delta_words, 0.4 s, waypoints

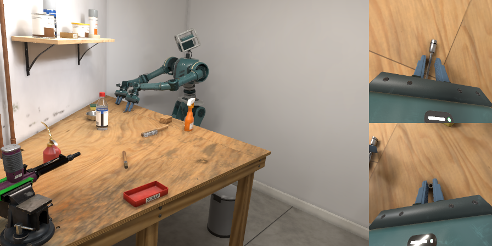R -543 619 2576, -20 71 -67, -96 0 29, 13. L -414 619 2365, -27 85 -44, -85 0 52, 23. Base. Camera 636, 2 28 96, 100 -8 0

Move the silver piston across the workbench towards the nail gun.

R close 6 L down 2 close 23 B500500500
